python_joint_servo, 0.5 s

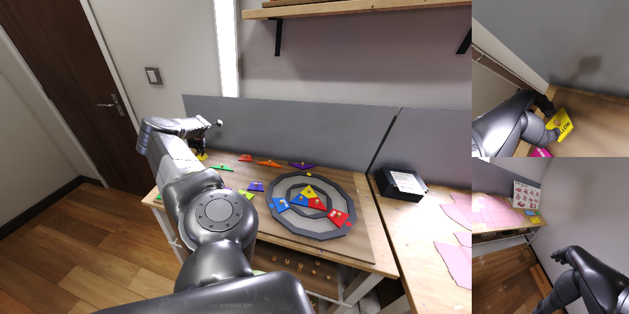R joints 19 128 27 91 125 -90 17, 313 -385 552, 0 0 -100, 100 0 0, 96, tips 15 -12 123, 21 106 124, 4 106 125, -13 107 122, -28 104 102. L joints 87 116 -114 54 74 -47 66, -31 896 57, 0 0 -100, 38 -93 0, 27, tips 15 -26 125, 24 -68 126, 7 -67 126, -10 -40 66, -21 -39 59. Torso joints 275. Base. Head 79 36. Camera 31 88 581, 12 80 -59, 98 -19 -5
right.servo_j([0.340, 2.235, 0.465, 1.595, 2.187, -1.571, 0.300])
right.gripper.move(0.096)
right.move_thumb(0.015, -0.012, 0.123)
right.move_index(0.021, 0.106, 0.124)
right.move_middle(0.004, 0.106, 0.125)
right.move_ring(-0.013, 0.107, 0.122)
right.move_little(-0.028, 0.104, 0.102)
left.servo_j([1.526, 2.020, -1.990, 0.943, 1.288, -0.821, 1.154])
left.gripper.move(0.027)
left.move_thumb(0.015, -0.026, 0.125)
left.move_index(0.024, -0.068, 0.126)
left.move_middle(0.007, -0.067, 0.126)
left.move_ring(-0.010, -0.040, 0.066)
left.move_little(-0.021, -0.039, 0.059)
torso.move(0.275)
base.move(0.000, 0.000, 0.000)
head.move(1.381, 0.622)

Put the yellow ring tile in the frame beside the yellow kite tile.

left.servo_j([1.544, 2.011, -2.026, 0.935, 1.290, -0.805, 1.165])
left.gripper.move(0.018)
left.move_thumb(0.015, -0.032, 0.125)
left.move_index(0.024, -0.063, 0.126)
left.move_middle(0.007, -0.062, 0.126)
left.move_little(-0.022, -0.039, 0.059)
